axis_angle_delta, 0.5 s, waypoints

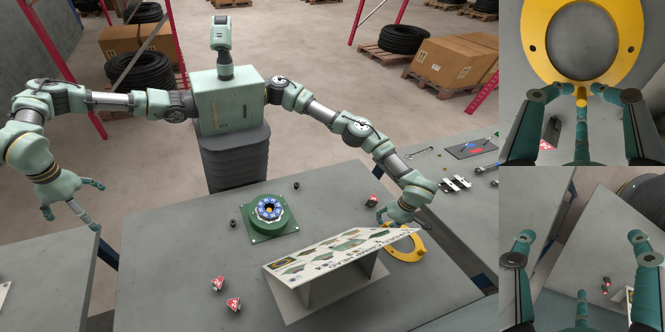R 385 -520 1153, 0 0 -100, 0 100 0, 142, tips 0 -82 147, 71 41 147, -71 41 147. L 608 492 882, 0 0 -100, 81 -59 0, 29, tips 0 24 146, 19 -11 146, -19 -11 145. Base. Camera 860 -167 1702, -65 20 -73, 30 95 0

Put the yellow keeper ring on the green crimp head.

right position: 0.0 0.0 0.0; rotation: -0.23 -0.97 -0.07 0.1
left position: -0.2 -0.1 -0.2; rotation: 0.18 -0.18 0.97 0.1; gripper: 3.4; thumb: 0.0 0.2 0.1; index: 0.3 -0.2 0.1; middle: -0.2 -0.1 0.1
base: 0.0 0.0 0.0
